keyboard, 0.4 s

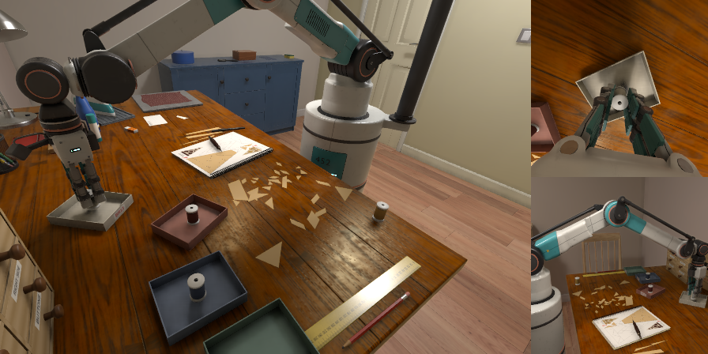R -393 370 485, 0 100 0, -71 0 70, 25. Camera 425, 2 53 85, 100 -5 0

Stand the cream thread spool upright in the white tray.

> f12 x6
